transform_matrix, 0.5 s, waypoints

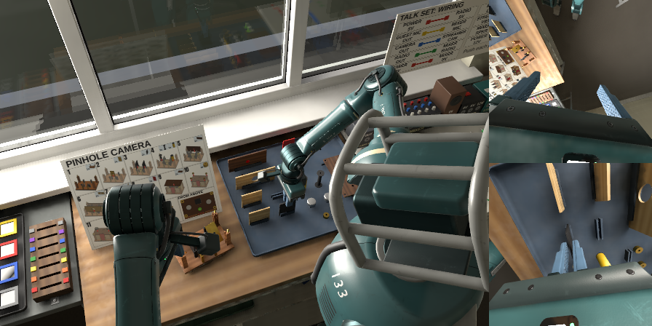R 285 -398 78, 2 0 -100, 58 -81 1, 10. L 391 146 566, 0 0 -100, 0 100 0, 110. Base. Camera 171 393 1226, 19 -60 -77, -96 -28 -2
right matrix: 0.813 0.581 0.017 0.285 0.581 -0.814 0.004 -0.398 0.016 0.006 -1.000 0.078; gripper: 0.010
left matrix: -1.000 -0.001 0.001 0.391 -0.001 1.000 0.000 0.146 -0.001 0.000 -1.000 0.566; gripper: 0.110
base: 0.000 0.000 0.000

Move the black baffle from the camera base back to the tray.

right matrix: 0.934 0.357 0.014 0.331 0.357 -0.934 0.002 -0.358 0.014 0.003 -1.000 0.110; gripper: 0.024
left matrix: -1.000 -0.001 0.001 0.390 -0.001 1.000 -0.001 0.147 -0.001 -0.001 -1.000 0.566
